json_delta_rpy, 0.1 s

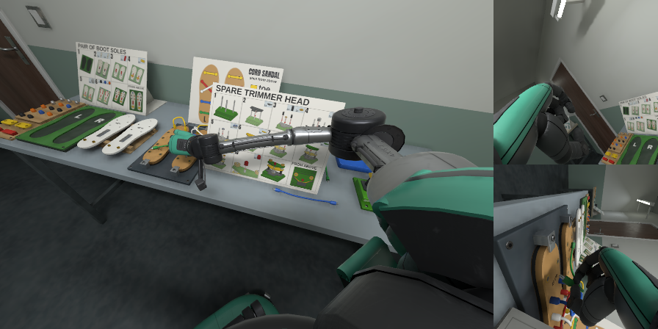R 626 -113 72, 71 -34 -61, 50 86 11, 0, tips 18 38 106, 20 52 109, 6 45 62, -10 43 56, -22 42 51. L 476 231 586, 76 0 -66, -66 0 -76, 15, tips 17 -25 107, 17 -68 108, 7 -43 75, -10 -40 66, -21 -39 60. Base. Head -30 38. Camera 125 -44 456, 60 -40 -70, -50 -86 6

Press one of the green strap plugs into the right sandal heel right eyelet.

{}
